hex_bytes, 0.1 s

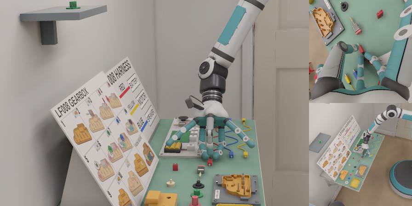R 139 491 1366, -10 80 -59, 14 60 79, 24, tips 0 -20 146, 113 -37 129, 11 16 147, -11 16 147, -112 -37 129. Camera 521, -1 24 97, 100 4 0

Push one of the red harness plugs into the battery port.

801816818800800800D97800800800800800800800800800800800800800800800
